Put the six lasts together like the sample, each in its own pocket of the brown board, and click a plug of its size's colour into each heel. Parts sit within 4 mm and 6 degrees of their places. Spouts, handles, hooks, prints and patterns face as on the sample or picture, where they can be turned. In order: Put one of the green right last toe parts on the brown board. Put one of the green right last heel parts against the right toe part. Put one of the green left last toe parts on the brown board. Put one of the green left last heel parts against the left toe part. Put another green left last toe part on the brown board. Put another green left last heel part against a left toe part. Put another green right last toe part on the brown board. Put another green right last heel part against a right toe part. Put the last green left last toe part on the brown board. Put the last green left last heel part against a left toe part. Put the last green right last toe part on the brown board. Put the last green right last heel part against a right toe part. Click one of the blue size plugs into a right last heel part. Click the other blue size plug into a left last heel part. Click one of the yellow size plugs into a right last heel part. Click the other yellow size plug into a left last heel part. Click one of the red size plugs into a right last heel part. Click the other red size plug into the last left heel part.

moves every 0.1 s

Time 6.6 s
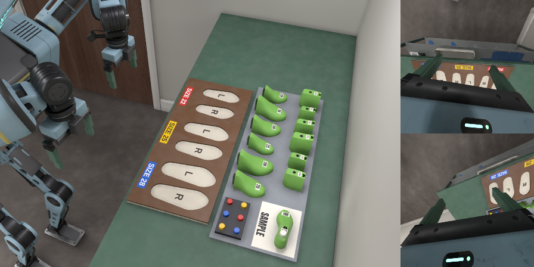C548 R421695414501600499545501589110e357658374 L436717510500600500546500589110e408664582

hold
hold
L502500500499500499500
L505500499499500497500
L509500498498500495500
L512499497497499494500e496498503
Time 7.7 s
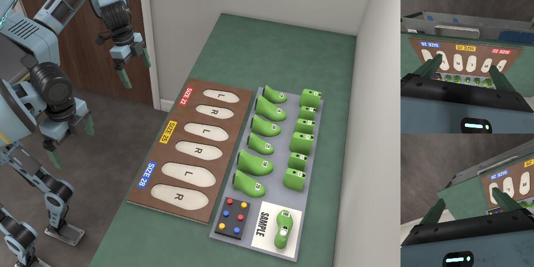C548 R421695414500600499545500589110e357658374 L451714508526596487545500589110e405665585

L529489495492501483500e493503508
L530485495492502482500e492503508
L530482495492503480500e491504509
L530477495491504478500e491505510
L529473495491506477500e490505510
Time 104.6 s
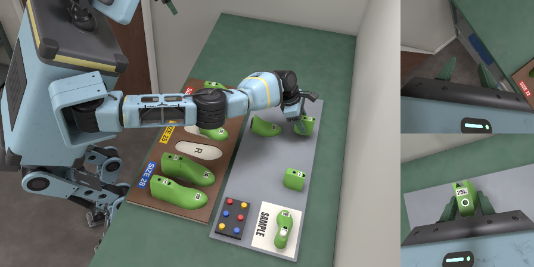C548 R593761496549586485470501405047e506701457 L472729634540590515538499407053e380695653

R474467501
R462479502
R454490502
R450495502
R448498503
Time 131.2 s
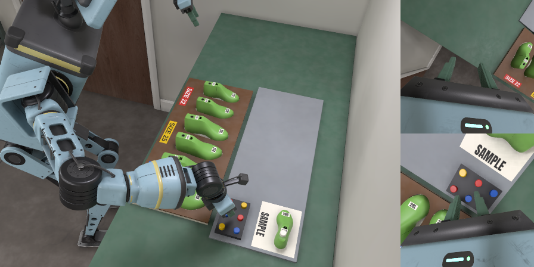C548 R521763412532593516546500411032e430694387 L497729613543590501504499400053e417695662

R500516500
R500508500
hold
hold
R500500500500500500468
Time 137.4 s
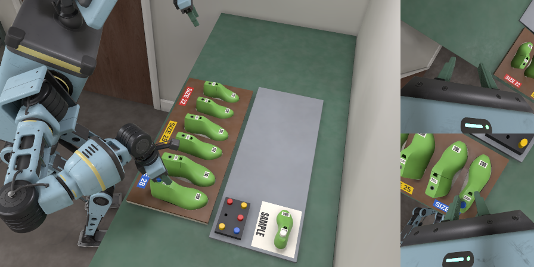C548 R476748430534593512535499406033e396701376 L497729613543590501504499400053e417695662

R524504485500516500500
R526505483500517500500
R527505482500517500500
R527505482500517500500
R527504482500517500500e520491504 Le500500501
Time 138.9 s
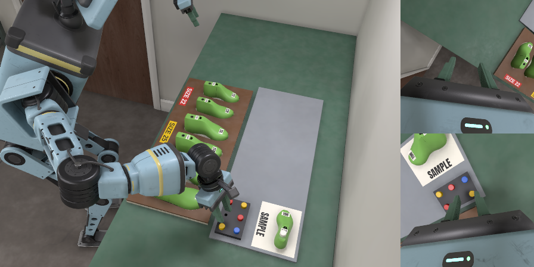C548 R519756401528594480441500419033e430692387 L497729613543590501504499400053e418696662

R525504483500516499500
R520504486500514499500
R514505490500511500500
R509506495500507500500
R504508497e505498503
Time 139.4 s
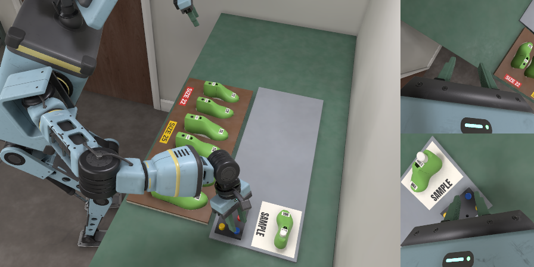C548 R527759396523594475426501433033e440693394 L497729613543590501504499400053e418696662

R502507498e501498502
R501505499
hold
hold
hold
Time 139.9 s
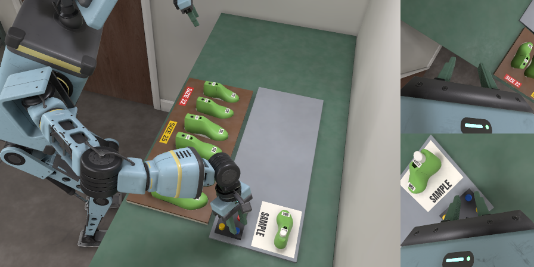C548 R528761395524594475426501433033e440693394 L497729613543590501504499400053e418696662

R501508500
R501516500499500500500
R501518500
R500515500
R499508500
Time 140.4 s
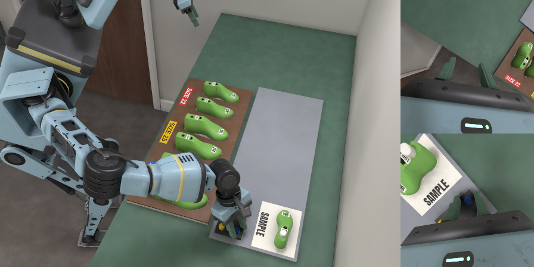C548 R528768395524594474426500433033e442696395 L497729613543590501504499400053e418696662

hold
R500500500
R500500500500500500467
hold
R500500500
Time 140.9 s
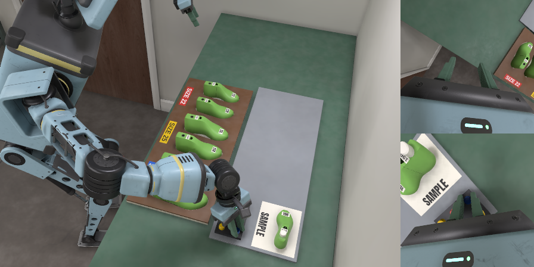C548 R528768395524594474426500433017e442696395 L497729613543590501504499400053e418696662

hold
hold
hold
R500493500
R499485501
R495479507
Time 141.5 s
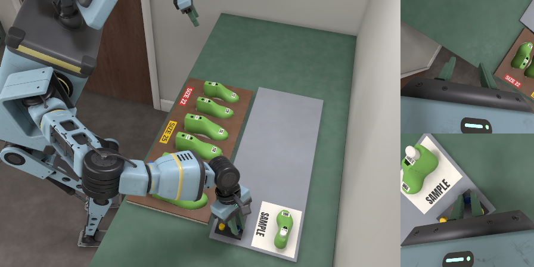C548 R527764396524594474426500433017e441695395 L497729613543590501504499400053e418696662

R488478514
R478482524
R471488533
R468490537
R467491538e489492494
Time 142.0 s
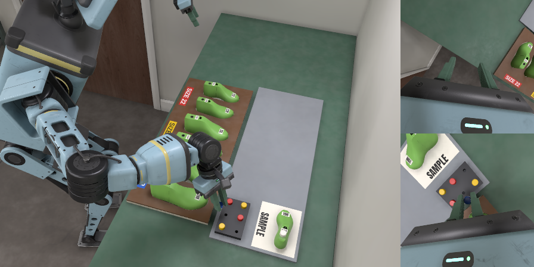C548 R514755412525593474426501433017e434691390 L497729613543590501504499400053e418696662

R467491537
R466491538
R466491538
R467490538
R467491538
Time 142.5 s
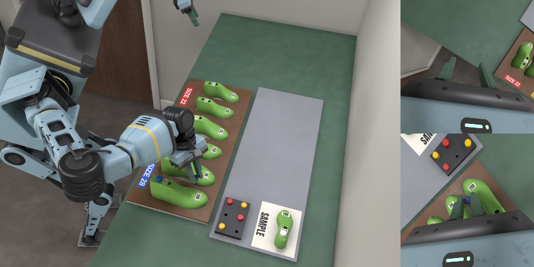C548 R496750432525593474426501433017e431688389 L497729613543590501504499400053e418695662

R467491538e507491506
R467491538e510487509
R468491537
R472493532
R478498524
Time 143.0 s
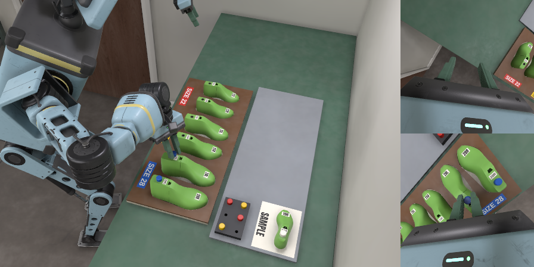C548 R479745451525593474426501433017e437683394 L497729613543590501504499400053e418696662

R488504514
R495508506
R498508502
R499505501
hold
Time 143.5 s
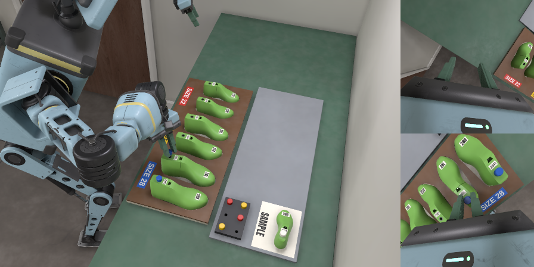C548 R477748454524593474426501433017e440684396 L497729613543590501504499400053e418696662

R500501500
hold
hold
R500503500
R500505501
R500506501
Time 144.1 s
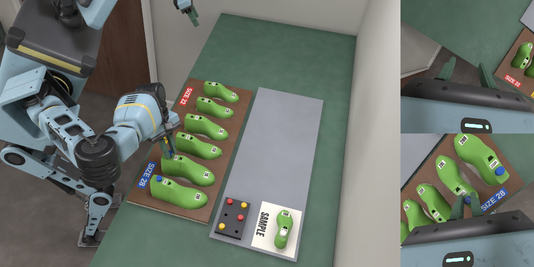C548 R477750454524594474426501433017e440684396 L497729613543590501504499400053e418696662

R500506500
R500506500
R500506500
R500505500500500500500
hold
hold
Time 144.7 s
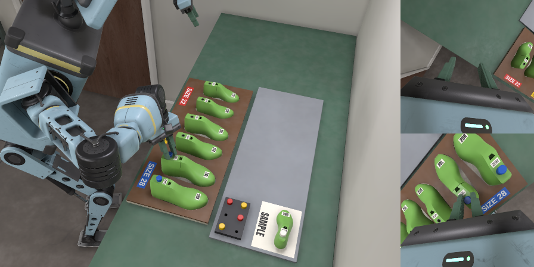C548 R477752454525593474426501433017e441685396 L497729613543590501504499400053e418696662

R500508499
R500512499
R500516499e503502503
R500518499e503504502
R500515499
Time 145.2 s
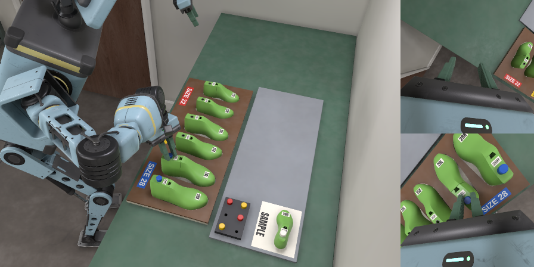C548 R477753454526593474426501433017e441685396 L497729613543590500504499400053e418696662

hold
hold
R500509499
R500503499501500501513
R500502499
hold
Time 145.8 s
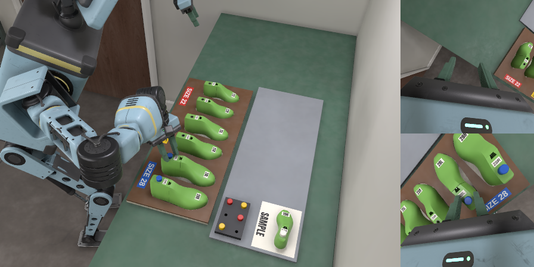C548 R477753454525593474426501433029e441685396 L497729613543590501504499400053e418696662

hold
R500500500
R500494499
R503487498
R510486494500498500503
R520491488500495500500
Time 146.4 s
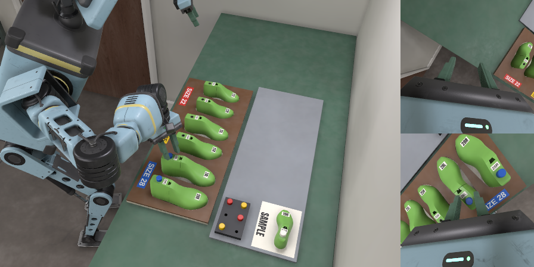C548 R479749453525593475427501432033e440684395 L497729613543590501504499400053e418696662

R531499481500492500500e491501493
R539505476500490500500
R542507474500489500500
R543508473500488500500
R544507472500488500500
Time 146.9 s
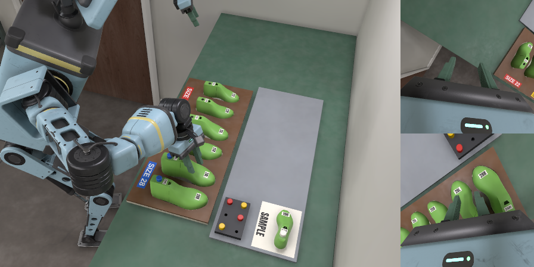C548 R497751442528594479439501421033e436687392 L497729613543590501504499400053e418696662

R543507473500489500500e502502501
R544507474500489499500
R544507474500489499500
R543507474500489499500
R542507474500489499500
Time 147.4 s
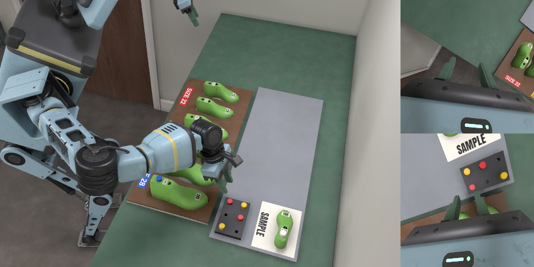C548 R523755425532594486459500409033e440690394 L497729613543590501504499400053e418696662

R535507478500490500500
R526506485500492500500
R516508492500496499500
R507509497
R502507499
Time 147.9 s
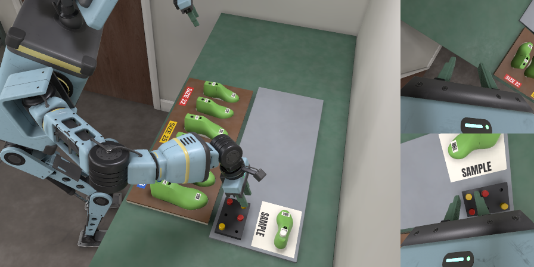C548 R535759418533594490469500405033e445693398 L497729613543590501504499400053e418696662

R502505499
hold
hold
hold
R500508500e502498502
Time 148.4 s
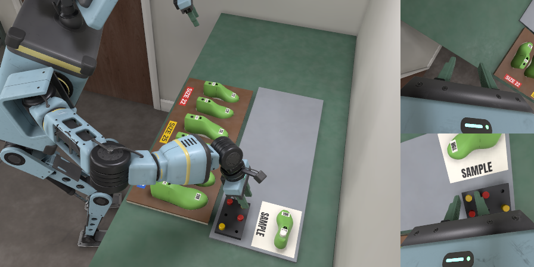C548 R535760417534594490469500405033e445694398 L497729613543590501504499400053e418696662

R500516500e504502503
R500517500
R500515500
R500508500
hold
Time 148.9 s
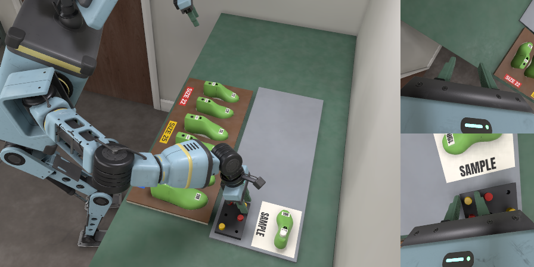C548 R536768417534594490469500405033e447696399 L497729613543590501504499400053e418696662

hold
R500500500500499500467
hold
hold
hold
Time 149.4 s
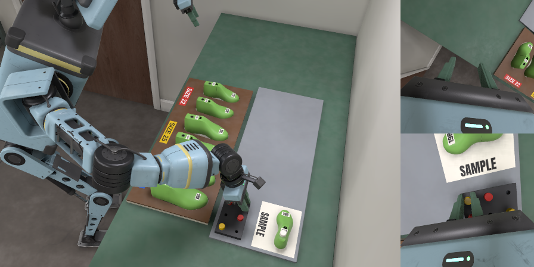C548 R535768417534594490470500405017e446696399 L497729613543590501504499400053e418696662

hold
hold
R500493500
R499484501
R494479507
R488479515
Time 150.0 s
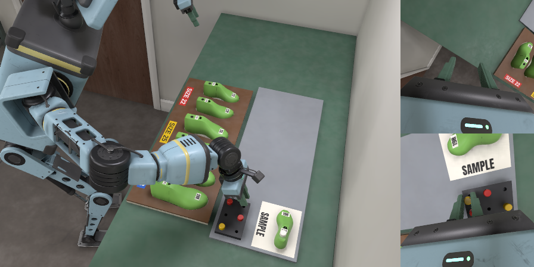C548 R534761419534594490470500405017e445694398 L497729613543590501504499400053e418696662

R480483526
R473488536
R470491540
R469491540e499490501
R469492540
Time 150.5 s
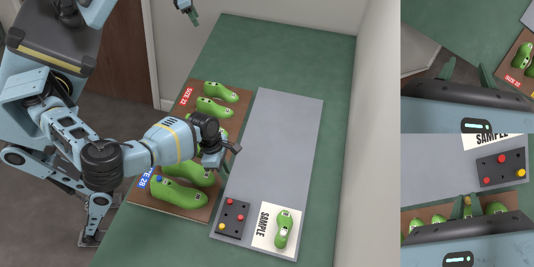C548 R519754439535593490470500405017e442689396 L497729613543590501504499400053e418696662

R469491540
R469492540
R470491540
R470491540e510489512
R469491540e512488515
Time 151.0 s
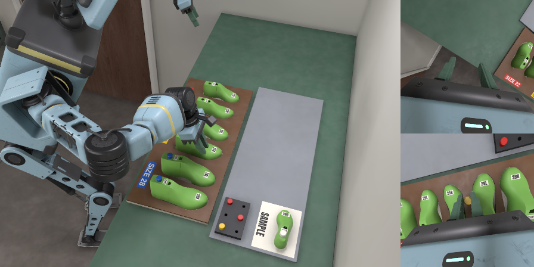C548 R502749461535593490470501405017e445684400 L497729613543590501504499400053e418696662

R469491540e514488518
R470492539e515488520
R474495533
R480498525
R489503515
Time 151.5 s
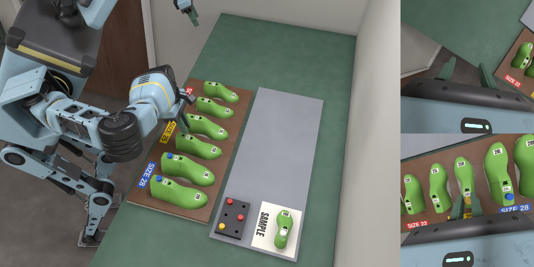C548 R488747479535593490470501405017e453679410 L497729613543590501504499400053e418696662

R495508506
R499508502
R499506501
hold
hold
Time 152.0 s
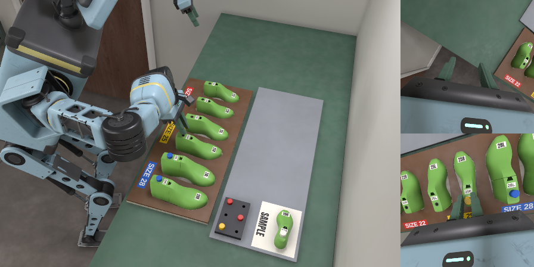C548 R487750480534593490470501405017e454681412 L497729613543590501504499400053e418696662

hold
R501503500
R500507499500501500500
R500508499
R500508500
R500508500
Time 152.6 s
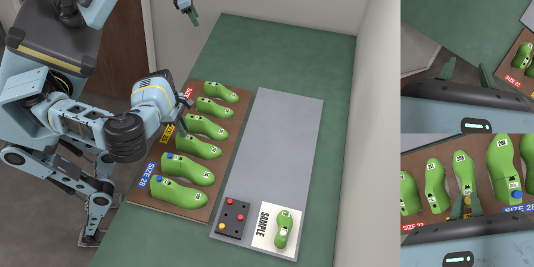C548 R487753480534593490469501405017e455682412 L497729613543590501504499400053e418696662

R500507500
hold
R500504500
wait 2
R500508500
R500512500e502502502
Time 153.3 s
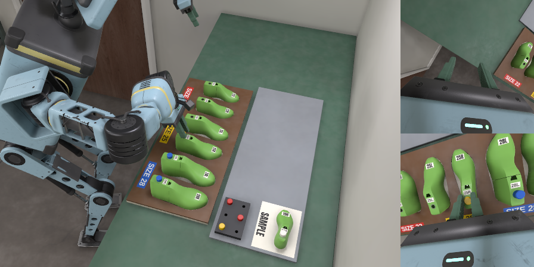C548 R487754480535593490469501405017e455683412 L497729613543590501504499400053e418696662

R500515500
R500515500
R500516499
hold
hold
hold
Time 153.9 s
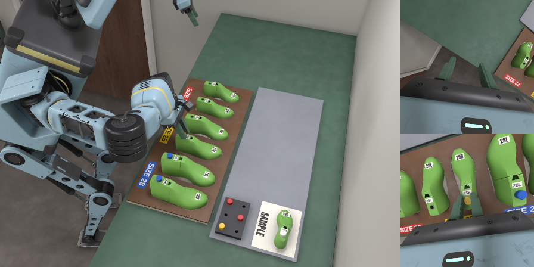C548 R487755480536593489469501405017e456683412 L497729613543590501504499400053e418696662

R500509500
R500503500500500502513
R500502500
hold
hold
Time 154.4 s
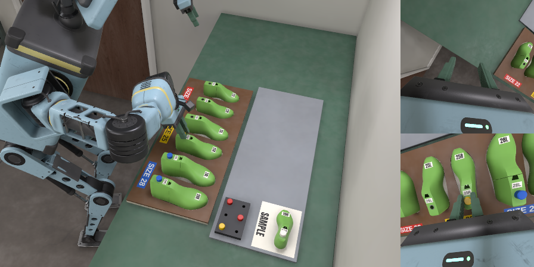C548 R487755480535593489469501405017e456683412 L497729613543590501504499400053e418696662

hold
hold
R500501499
R500494497
R501487495500500500503
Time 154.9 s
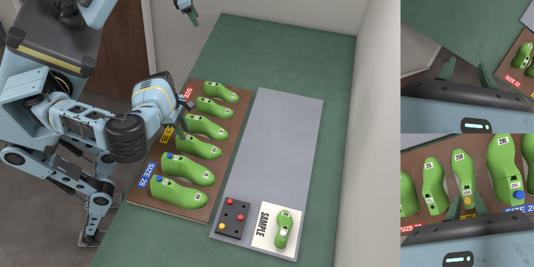C548 R487754480534593489469500405030e455683412 L497729613543590501504499400053e418696662

R506486485
R510491473
R515498461e476503471
R518503454e473505470
R519505451
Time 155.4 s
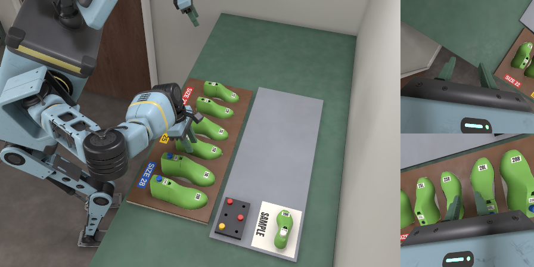C548 R495751461534593490469501405032e445683400 L497729613543590500504499400053e418696662

R518505452
R518506452
R519506451500500500500
R519505451e480507486
R519505452e482506488
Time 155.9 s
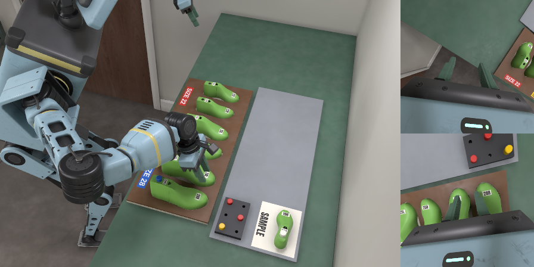C548 R505754434534594490469500405032e431689388 L497729613543590501504499400053e418696662

R519505452e486507491
R518505452e488504493
R518505452
R518505452
R516505458
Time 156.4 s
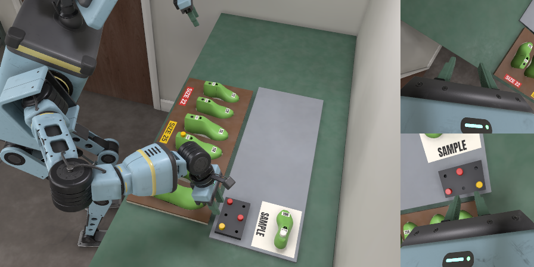C548 R515757407533594490469500405032e426692385 L497729613543590501504499400053e418696662

R513505466
R508507480
R504508491
R502508497
R500506499
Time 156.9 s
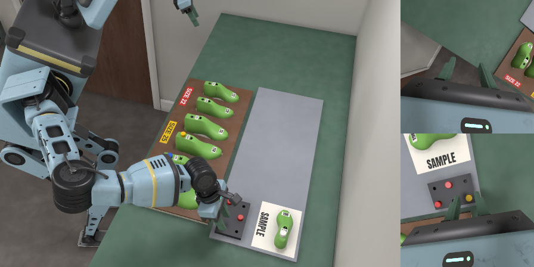C548 R518761399534594489469500405032e426694385 L497729613543590501504499400053e418696662

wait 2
R500500500
hold
R500501500
R500506500
R500512500
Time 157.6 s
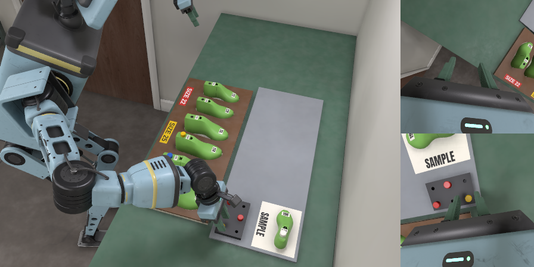C548 R518763399534594489469500405032e426695385 L497729613543590501504499400053e418696662

R500514500
R500512500
R500507500
hold
hold
R500500500500500500468
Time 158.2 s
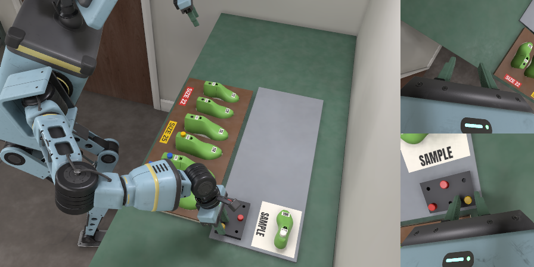C548 R518767399534594489469500405032e427696385 L497729613543590501504499400053e418696662

hold
hold
hold
hold
hold
R500491500
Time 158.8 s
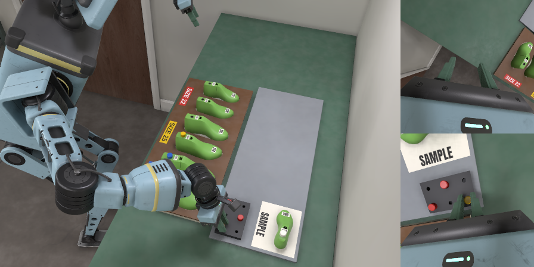C548 R518767399533594489469500405016e427696385 L497729613543590501504499400053e418696662

R500482501
R498474508e497490499 Le500500501
R496471518e498489500
R493478532e501489502
R490489544
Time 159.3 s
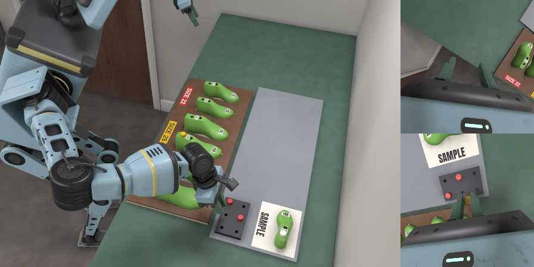C548 R515754410534593489469500405016e426692385 L497729613543590501504499400053e418696662

R489495550
R489496552
R488496552
R488496552e519490514
R488496552
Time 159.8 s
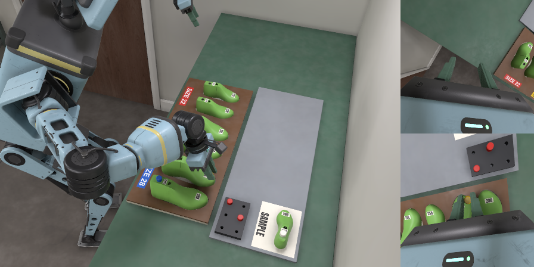C548 R509752438534593489469500405016e434688391 L497730613543590501504499400053e418696662

R488495551
R488495551
R488496551e526488526
R489496551
R489495552
